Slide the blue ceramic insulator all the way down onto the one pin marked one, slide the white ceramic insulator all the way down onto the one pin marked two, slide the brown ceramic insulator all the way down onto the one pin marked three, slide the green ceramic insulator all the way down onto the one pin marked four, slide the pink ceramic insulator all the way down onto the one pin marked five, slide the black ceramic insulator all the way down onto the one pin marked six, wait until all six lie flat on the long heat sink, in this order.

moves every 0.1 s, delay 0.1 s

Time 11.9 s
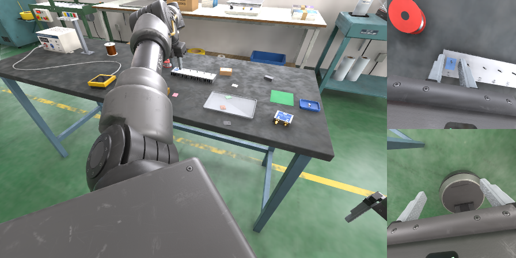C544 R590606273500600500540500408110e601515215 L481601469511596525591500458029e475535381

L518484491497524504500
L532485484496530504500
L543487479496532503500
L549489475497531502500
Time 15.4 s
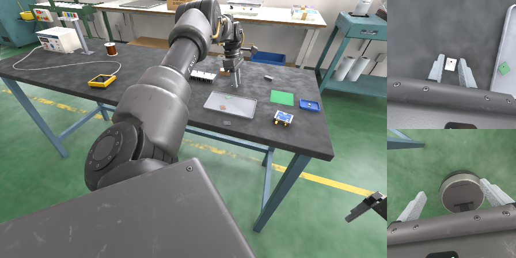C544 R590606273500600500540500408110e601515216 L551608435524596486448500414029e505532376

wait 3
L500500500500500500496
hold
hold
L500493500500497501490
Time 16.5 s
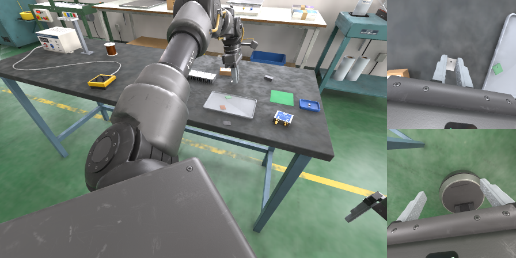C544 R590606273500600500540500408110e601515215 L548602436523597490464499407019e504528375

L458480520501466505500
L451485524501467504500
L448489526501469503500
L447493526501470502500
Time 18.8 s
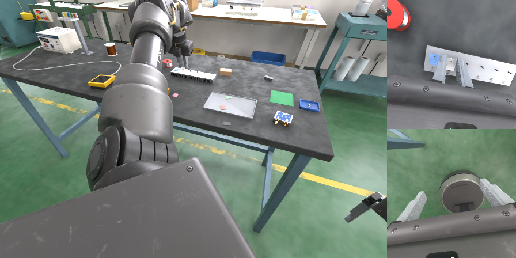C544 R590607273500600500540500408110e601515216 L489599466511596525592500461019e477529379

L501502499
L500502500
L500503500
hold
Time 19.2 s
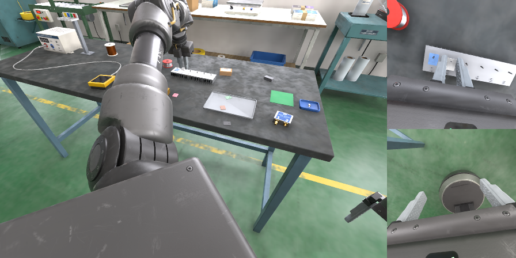C544 R590607273500600500540500408110e601515216 L490600466511596525592500461019e477529379

hold
hold
hold
hold
L500502500
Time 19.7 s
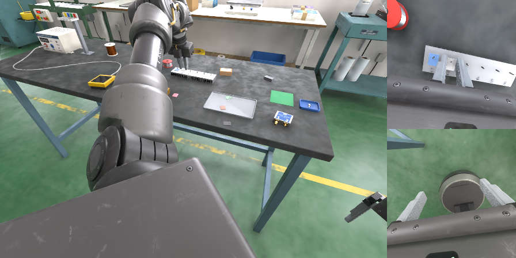C544 R590607273500600500540500408110e601515216 L490600466511596525592500461019e477529379

L500504500
L500504500
L500503500
L500502499
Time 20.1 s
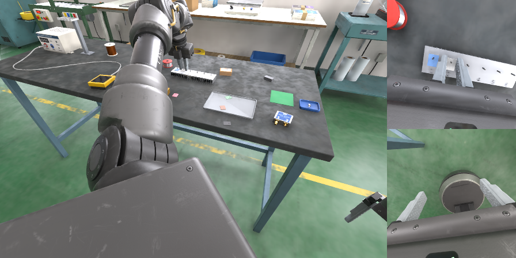C544 R590607273500600500540500408110e601515215 L490602466511596525592500461019e477530379

hold
hold
hold
L500500500500500500515
L500500500500500500510
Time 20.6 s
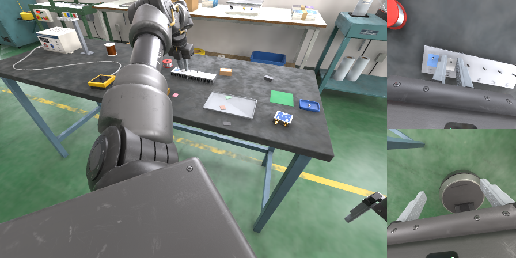C544 R590607273500600500540500408110e601515216 L490602466511596525592500461019e476530379

hold
hold
hold
hold
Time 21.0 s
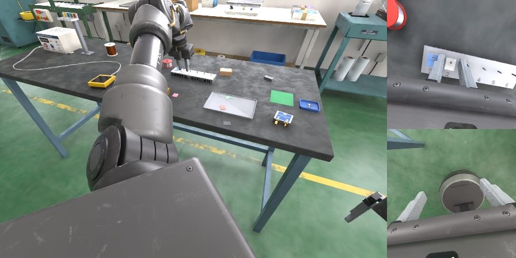C544 R590607273500600500540500408110e601515216 L490602466511596525592500461029e476530379

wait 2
L502489495499497500500
L506480488499494500500
L516476473498491500500
L523480458498490500500
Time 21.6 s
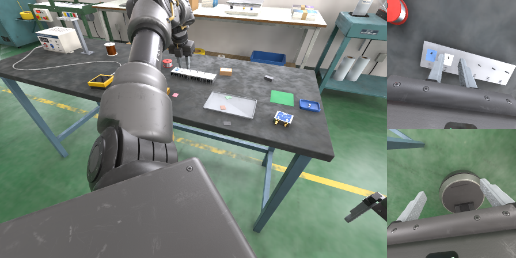C544 R590607273500600500540500408110e601515215 L491598463510596525594500466029e476526378

L527485449498491500500
L528490447498492501500
L529494447498493501500
L529497447498493500500
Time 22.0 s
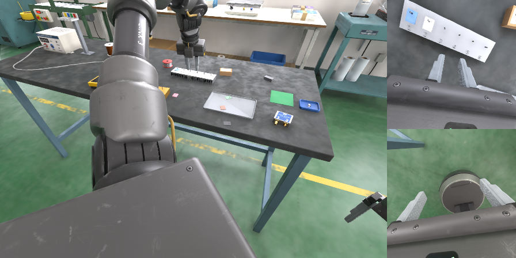C544 R590606273500600500540500408110e601515216 L502592443506597524598499478029e470512371

L530499446498494500500
L530500445498493500500
L530502446498493501500
L530504446498493500500
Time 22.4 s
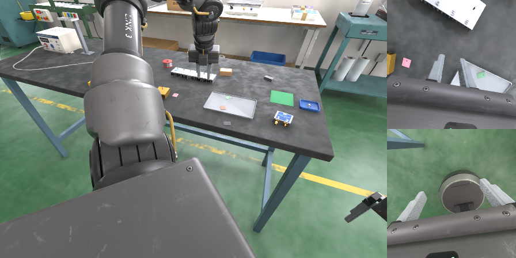C544 R590607273500600500540500408110e601515216 L513592422504597523599499487029e466505367

L530507446497493500500
L528510448497492500500
L525514454498491501500
L522517461498491501500
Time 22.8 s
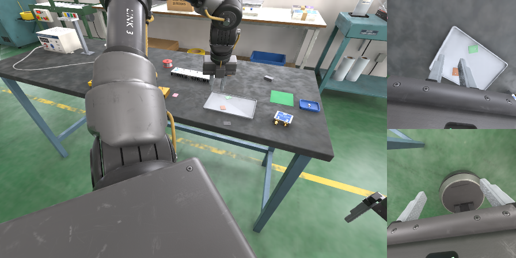C544 R590606273500600500540500408110e601515216 L524595401501598521600499498029e470502365

L514517475498493500500
L507515488498495500500
L502510496
hold
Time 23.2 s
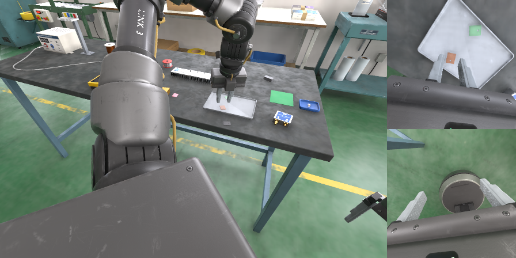C544 R590607273500600500540500408110e601515216 L529601393498598519600500507029e477503366

hold
L500500499
hold
L500503500
L500507500
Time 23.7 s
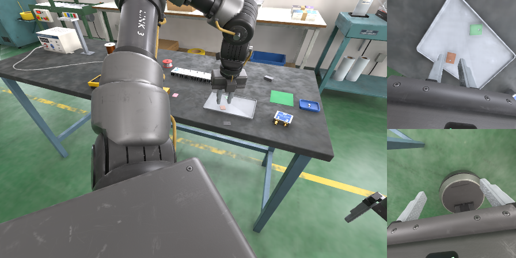C544 R590607273500600500540500408110e601515216 L529602392498598519600500507029e478503366

L500510499
L500511499
L500510500
L500507500
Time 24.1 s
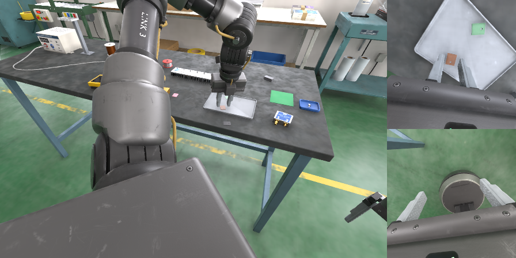C544 R590607273500600500540500408110e601515216 L529605392498598519600500507029e479505367

L500504500
hold
hold
L500500500500500500487
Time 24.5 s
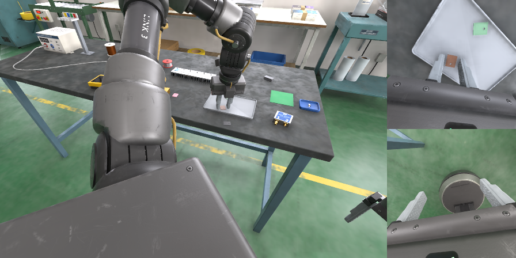C544 R590607273500600500540500408110e601515216 L529607392498598519600500507029e479506368

hold
hold
hold
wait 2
L498490502500502500490
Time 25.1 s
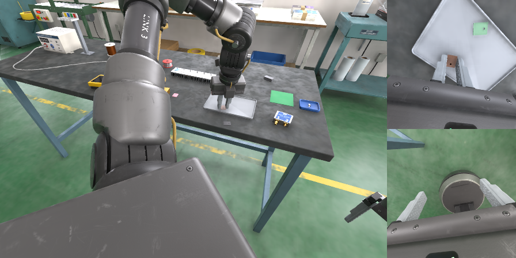C544 R590607273500600500540500408110e601515216 L529607392498598519600500507020e479506368

L496480507500505500490
L490473522500508499490
L484475536500509500500
L479481547500509500500
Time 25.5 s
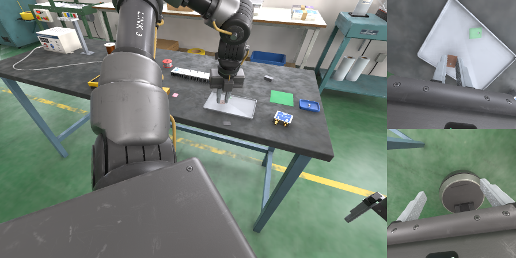C544 R590607273500600500540500408110e601515216 L528601396500598519600500501019e475504367

L478487551500509500500
L477491552500508500500
L477493551501507501500
L477495552501507501500
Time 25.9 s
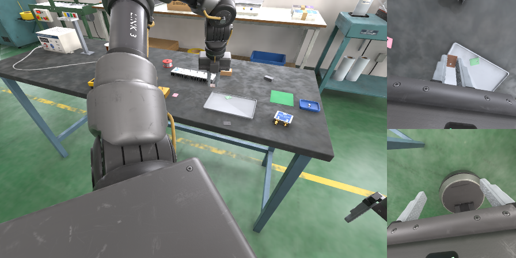C544 R590607273500600500540500408110e601515215 L519595415503598518599499488019e470505367

L478497552501507500500
L477499552501507500500
L477501552501507500500
L477502552501507500500
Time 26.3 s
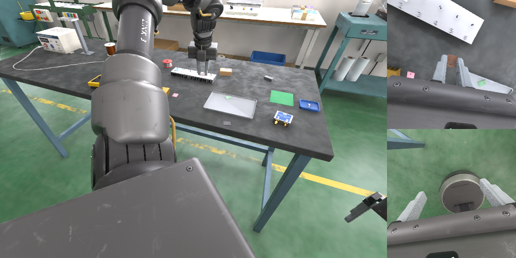C544 R590607273500600500540500408110e601515215 L510593436504598517598500479019e475510370

L478505551501508500500
L481507545501508500500
L484509537501508500500
L490510524501508500500
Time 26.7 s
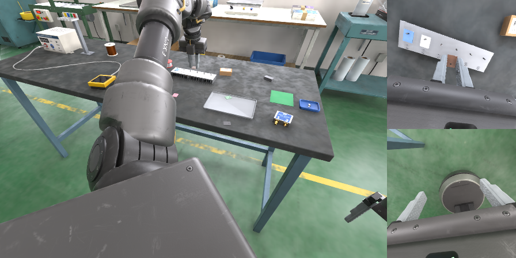C544 R590607273500600500540500408110e601515215 L501595456506598517595500468019e485522376

L494511513501507499500
L498508505
L499505502
hold
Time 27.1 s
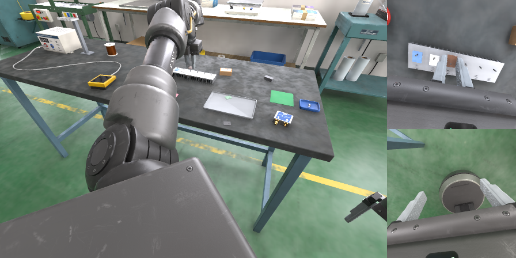C544 R590607273500600500540500408110e601515215 L498599463508598517592500460019e487532380

hold
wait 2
L500500499
L500501499
L500502499
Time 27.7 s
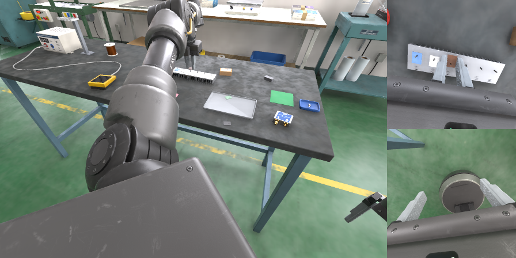C544 R590607273500600500540500408110e601515216 L498599464508598517592500460019e487533380

L500502499
L500502499
L500502500
hold
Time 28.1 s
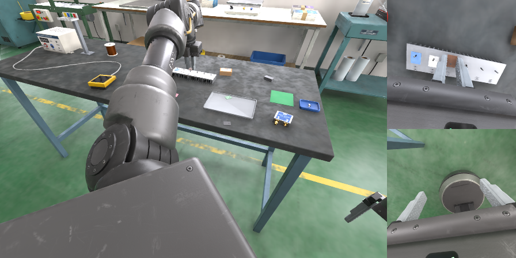C544 R590607273500600500540500408110e601515216 L498600463508598517592500460019e487532380

hold
hold
L500502499
L500504499
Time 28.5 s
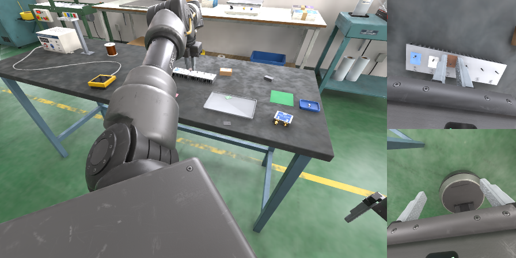C544 R590607273500600500540500408110e601515216 L498601463508598517592500460019e487533380

L500505500
L500504500
hold
hold
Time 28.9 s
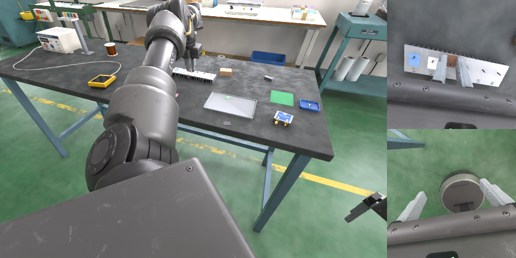C544 R590607273500600500540500408110e601515215 L498603463508598517592500460019e486533380

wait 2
L500500500500500501515
L500500500500500501510
hold
L500499499
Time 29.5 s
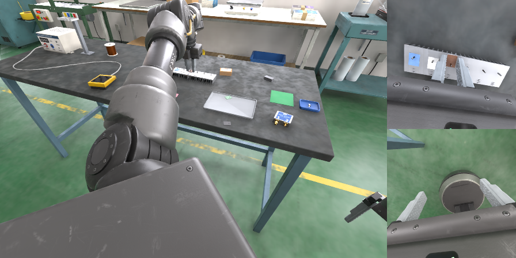C544 R590607273500600500540500408110e601515215 L498603463507598517592500460029e487534380

hold
hold
L502491498500504500500
L505484494499508501500
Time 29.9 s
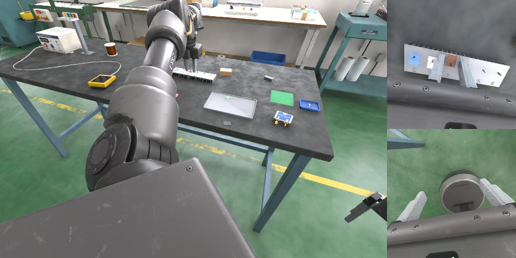C544 R590607273500600500540500408110e601515215 L498603463507598517592500460029e487533380

L513480482499513501500
L521481469498517502500
L528485458498518502500
L531489453498517502500
